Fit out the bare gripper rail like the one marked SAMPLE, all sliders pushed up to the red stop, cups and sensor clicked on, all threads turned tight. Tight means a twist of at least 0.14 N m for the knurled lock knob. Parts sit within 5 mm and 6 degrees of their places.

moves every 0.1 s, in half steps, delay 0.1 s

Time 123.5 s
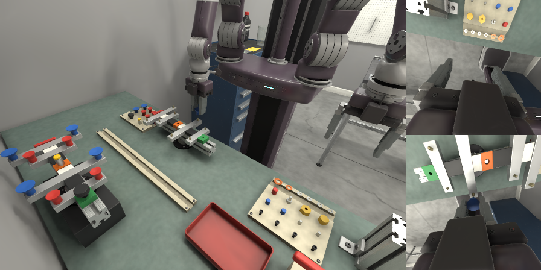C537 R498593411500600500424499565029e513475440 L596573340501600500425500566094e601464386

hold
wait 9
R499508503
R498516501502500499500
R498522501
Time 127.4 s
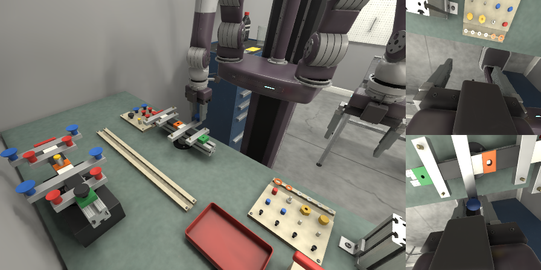C537 R498600411500600501424499565039e511479436 L596573340501600500425500566094e601464387

R501492502
R499476503
R486456508500504500500
R465438516500512500500
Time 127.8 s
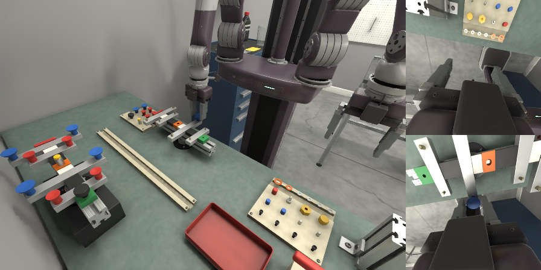C537 R497597411500600501424499565039e512476440 L596573340501600500425500566094e601464387

R444436527500520500500
R424442533500526500500
R411456539500528500500
R405474543500528500500
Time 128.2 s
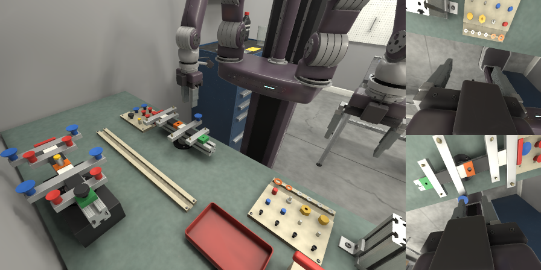C537 R484584417500600500435500576039e508470450 L596573340501600500425500566094e601464386

R403494544501530502500
R402510542501530502500
R405530543501530502500
R410548540501530502500
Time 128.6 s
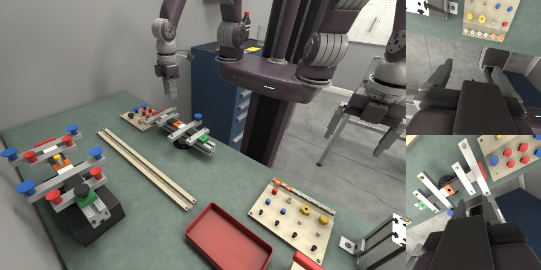C537 R464584426501600500453501588039e497473453 L596573340501600500425500566094e601464386

R421564535502530503500
R436578529502528503500
R452584522499528503500
R471580515499530503500
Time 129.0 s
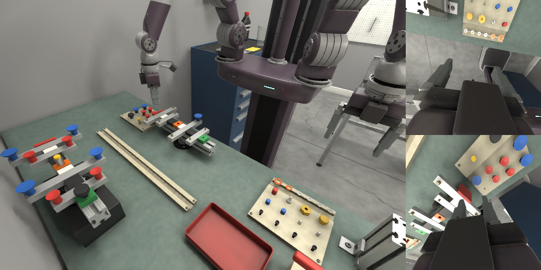C537 R449599433501600501472500596039e482486452 L596573340501600500425500566094e601464387

R485564509499528503500
R496544505499522503500
R499524503501516502500
R501508502
